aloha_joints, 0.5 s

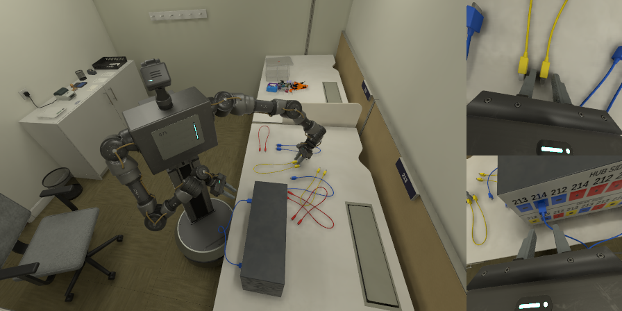R joints 25 3 -71 123 -41 -86 -108, 320 131 186, 48 54 -69, 74 -67 0, 34. L joints 50 69 -114 45 -49 48 140, 233 679 16, -16 -40 -90, -92 38 0, 32. Torso joints 810. Base. Camera 924 -139 1127, -63 31 -71, 52 85 -9
[0.877, 1.207, -1.981, 0.779, -0.863, 0.843, 2.447, 0.29, 0.429, 0.047, -1.240, 2.155, -0.710, -1.505, -1.878, 0.31, 0.810, 0.000, 0.000, 0.000]

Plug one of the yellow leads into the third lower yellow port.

[0.880, 1.207, -1.984, 0.777, -0.865, 0.845, 2.445, 0.00, 0.430, 0.047, -1.240, 2.154, -0.710, -1.505, -1.878, 0.31, 0.810, 0.000, 0.000, 0.000]
